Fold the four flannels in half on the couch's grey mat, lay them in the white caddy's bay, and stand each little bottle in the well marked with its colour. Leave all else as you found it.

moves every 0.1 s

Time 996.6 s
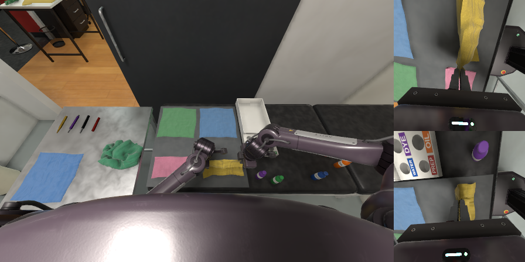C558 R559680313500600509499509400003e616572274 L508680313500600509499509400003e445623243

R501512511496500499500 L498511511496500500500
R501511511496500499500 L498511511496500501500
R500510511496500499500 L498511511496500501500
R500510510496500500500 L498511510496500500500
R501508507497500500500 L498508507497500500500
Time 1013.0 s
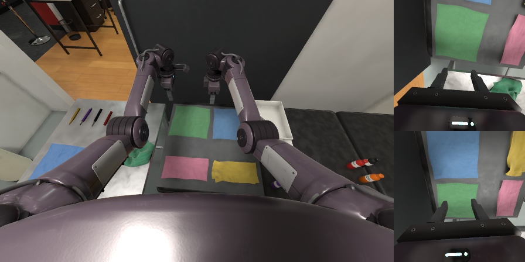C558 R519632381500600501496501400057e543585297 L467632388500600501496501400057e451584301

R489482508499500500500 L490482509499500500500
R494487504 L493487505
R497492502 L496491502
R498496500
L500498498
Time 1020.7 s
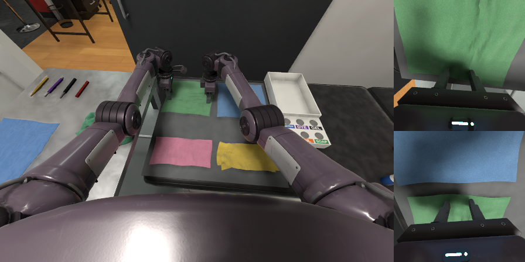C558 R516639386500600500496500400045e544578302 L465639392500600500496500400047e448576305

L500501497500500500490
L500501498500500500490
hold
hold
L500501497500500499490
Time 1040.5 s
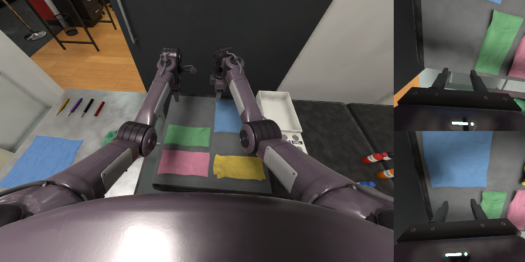C558 R528635386500600499498499400054e546587297 L476635386500600501499501400054e458589297

R502494501 L502494501
R500497499501500500503 L500498499500500500503
hold
hold
L500499498
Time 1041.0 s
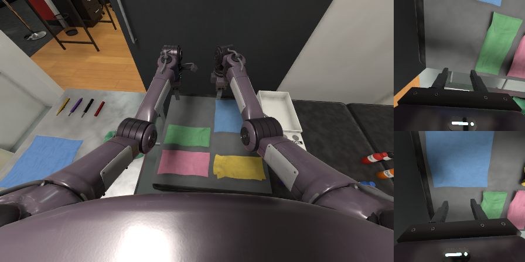C558 R529634387500600500499500400055e546586298 L476634387500600501499501400054e458587298

hold
hold
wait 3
R500499497 L499499498
hold
hold
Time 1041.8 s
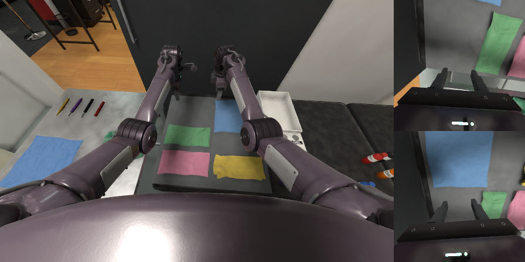C558 R529634387500600500499500400057e546586298 L476634387500600500499500400057e458588298

hold
B500495499
B499484497
B499470493
B498458490
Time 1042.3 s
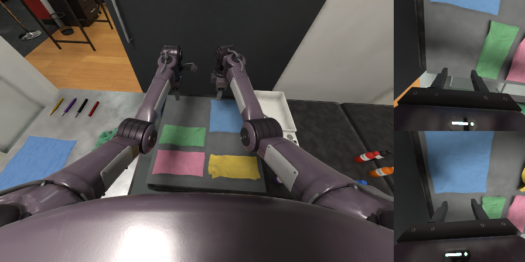C558 R530634387501600500499500400057e546586298 L478634387500600500499501400057e458588298

B498450488
B497445487
B497446487
L497499497 B498450489
R497498498 B498458491
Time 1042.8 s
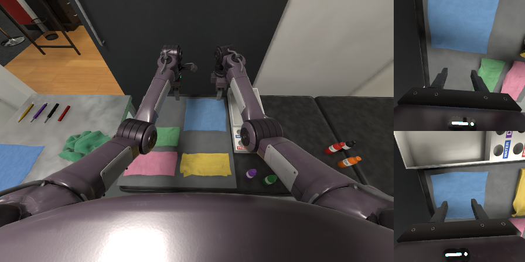C558 R528634387500600500499500400057e542586298 L476634387499600501499501400057e454588298

B498469493
B499483495
hold
hold
hold
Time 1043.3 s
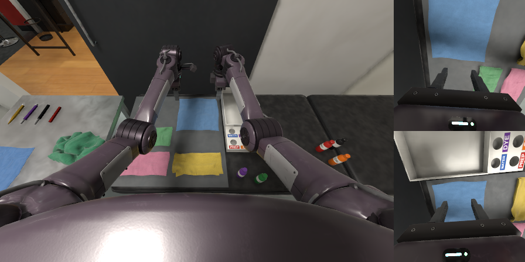C558 R528634387500600500499500400057e546586298 L476634387500600500499500400057e458588298

hold
L504498498500500500500
hold
hold
hold
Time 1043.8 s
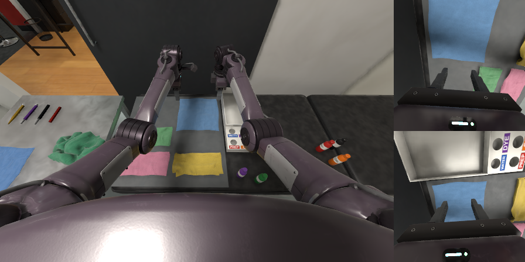C558 R528634387500600500499500400057e546586298 L476634387500600500499500400057e458588298

hold
R500500498 L500500498
R500505498e500501503 L500505498e501501503
R501512498e500509503 L500512498e501509503
R500519498e500514503 L500519498e500515503
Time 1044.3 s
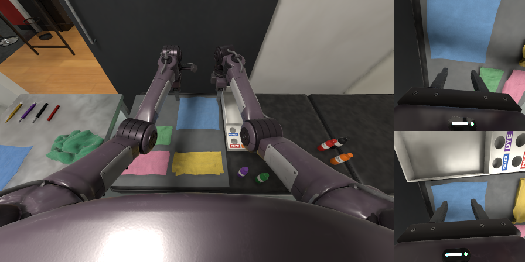C558 R529634387500600500499500400057e546585298 L476634387500600500499500400057e458586298

R500524498e501516503 L500524499e500516502
R500524498e501516503 L499525498e501516502
R500520498e500515503 L499520498e501516502
R500517498e500515503 L500517498e501515503
R500518498e500515503 L500518498e500515503
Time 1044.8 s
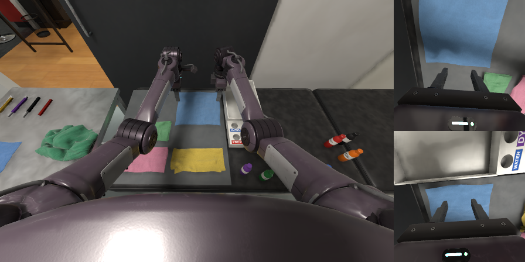C558 R529635387500600500499500400057e546585298 L476635387500600500499500400057e458587298

R500519498e500515503 L500519498e500515503
R500519498e500515503 L499519498e501515503
R500517499e500515503 L499517498e501515503
R500514499e500515503 L500514498e500515503
R500508498e500511503 L500508499e500511503
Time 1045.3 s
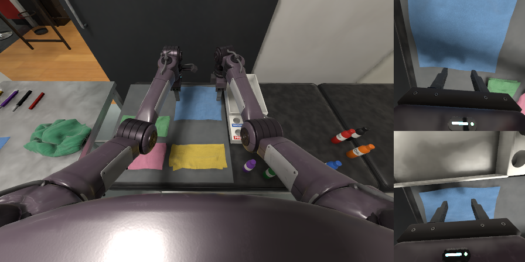C558 R529635387500600500499500400057e546586298 L476635387500600500499500400057e458588298

hold
R500499498 L500499498
hold
hold
hold
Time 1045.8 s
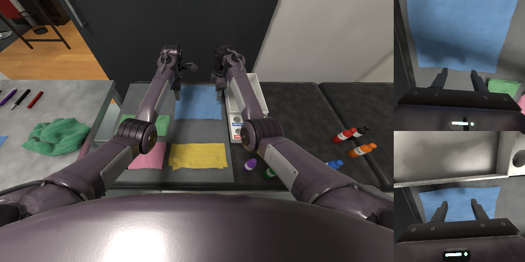C558 R529634387500600500499500400057e546586298 L477634387500600500499500400057e458588298

R501501498 L500501499
R501503498 L500503499
R500506498 L500505499
R500508499 L500507498
R500510499 L500510498
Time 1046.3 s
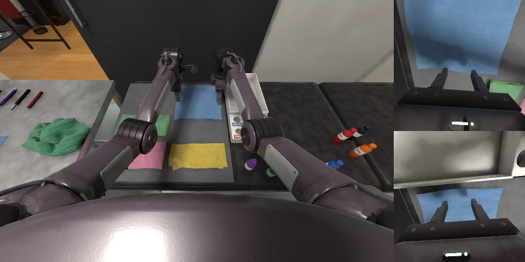C558 R529637387500600500499500400057e546586298 L477637387500600500499500400057e458588298

R501512499 L500513499
R501514498 L500513499
R501512498 L500512499
R500511498 L499511499
R500509498 L499509499
